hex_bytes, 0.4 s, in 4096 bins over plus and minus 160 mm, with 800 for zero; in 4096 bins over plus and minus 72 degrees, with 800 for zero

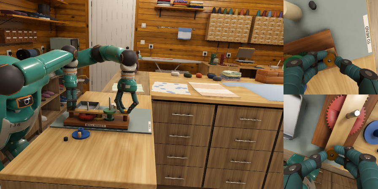R -303 332 880, 0 100 0, 41 0 -91, 11, tips 0 -15 144, 12 14 145, -12 14 146. L -50 333 872, 0 100 0, 93 0 -38, 11, tips 0 15 144, 12 -14 146, -12 -14 145. Base. Camera 1298, 2 28 96, 100 -6 0

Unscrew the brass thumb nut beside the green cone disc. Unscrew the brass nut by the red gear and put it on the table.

7F18087FE7FF7F72BBFFF80080080080080080080080080080D7F98067FE7FC2BDFF6800800800800800800800800800800800800
